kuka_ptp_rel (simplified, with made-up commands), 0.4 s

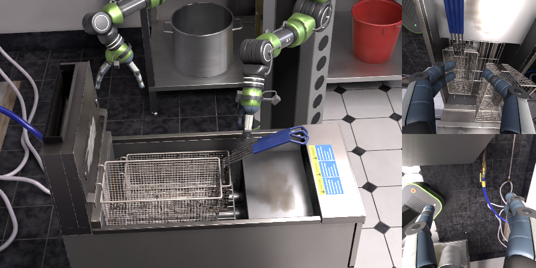R joints 6 22 65 26 -111 39, 581 -222 350, 15 1 -99, 73 -68 11, 126, tips 0 -75 146, 12 74 147, -12 74 147. L joints 9 1 104 -17 -67 -140, 545 301 422, 13 -12 -98, 72 70 1, 49, tips 0 34 146, 12 -33 147, -12 -33 147. Torso joints 816. Camera 1653 1241 1692, -53 -53 -66, -69 73 -4

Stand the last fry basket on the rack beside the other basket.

R: PTP_REL {A1 0.00, A2 -0.10, A3 0.20, A4 0.01, A5 -0.06, A6 0.04}
L: PTP_REL {A1 3.01, A2 10.53, A3 -3.63, A4 2.94, A5 -5.45, A6 -4.74}
L: GRIP(49.6)
